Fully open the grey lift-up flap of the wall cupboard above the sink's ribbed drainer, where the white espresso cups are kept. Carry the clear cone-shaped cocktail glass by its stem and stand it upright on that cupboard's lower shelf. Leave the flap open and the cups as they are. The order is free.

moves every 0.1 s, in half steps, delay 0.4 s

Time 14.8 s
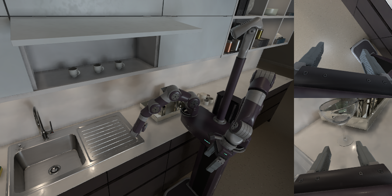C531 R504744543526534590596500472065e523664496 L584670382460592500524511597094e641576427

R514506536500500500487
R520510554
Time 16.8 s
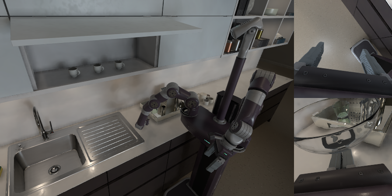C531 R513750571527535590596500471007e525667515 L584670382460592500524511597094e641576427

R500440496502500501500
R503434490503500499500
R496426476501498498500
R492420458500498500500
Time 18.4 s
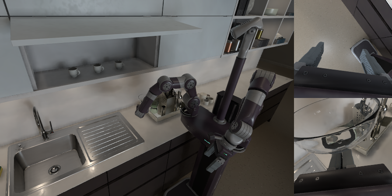C531 R505694542511535593599500488007e538617496 L584670382460592500524511597094e641576427

R490366493500472500500
R493366501500472500500e580426523 Le500502500
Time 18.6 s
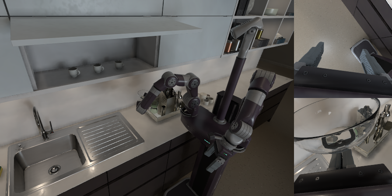C531 R503681537504535594600500495007e545609494 L584670382460592500524511597094e641576427

R495366511502470501500e578424527 Le502504501
R495368520502468501500e584430532 Le501504503
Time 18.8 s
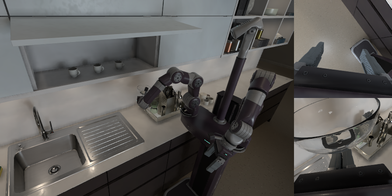C531 R501667534496535594600500504007e553601495 L584670382460592500524511597094e641576427

R497372530502468501500e592444534 Le502504501
R500376536502468501500
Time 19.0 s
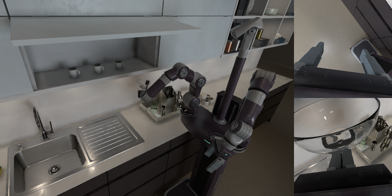C531 R500654533487535593599500514007e562594497 L584670382460592500524510597094e641576427

R503390535501470503500
R503406530501474503500
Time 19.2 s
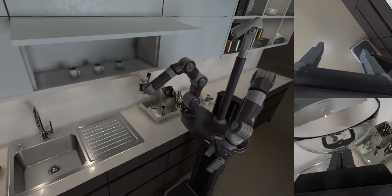C531 R499640534477535591597500525007e570586500 L584670382460592500524511597094e641576427

R502430523502482501500
R499452515502488501500
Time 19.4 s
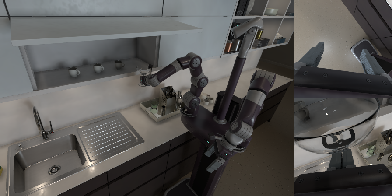C531 R498627537466535587593500536007e580580504 L584670382460592500524510597094e642576427

R497476505
hold
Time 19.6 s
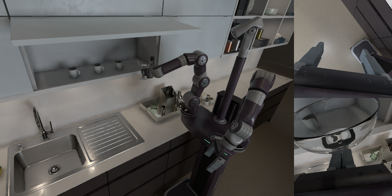C531 R498615541457535583589500546007e589577507 L584669382460592500524511597094e642576427

R500498500
hold
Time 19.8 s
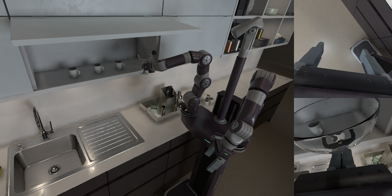C531 R499608544451535580585500553007e595577507 L584669382460592500524511597094e642576427

R501498503
R494500513
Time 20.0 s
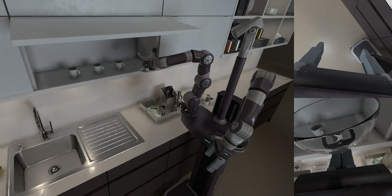C531 R499605544448534578584500555007e597577508 L584669382460592500524511597094e642576428

R482500527e485490495 Le500502500
R472500544e474490494
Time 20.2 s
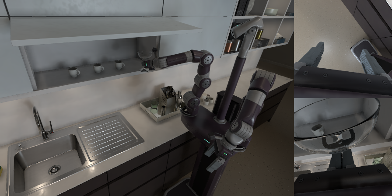C531 R498605544448534579584500555007e597577508 L584669382460592500524511597094e642576427

R463500558e466490497 Le500502500
R459504567e457494501 Le500504500
